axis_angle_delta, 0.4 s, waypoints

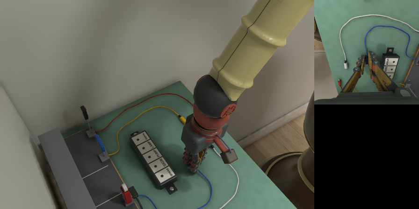R 597 -57 29, 4 -8 -100, 98 21 2, 11. Camera 819 283 734, -22 -61 -76, -93 38 -3

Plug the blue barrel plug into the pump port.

position: 0.9 -1.9 3.6; rotation: 0.70 -0.50 -0.51 27.6; gripper: 0.0
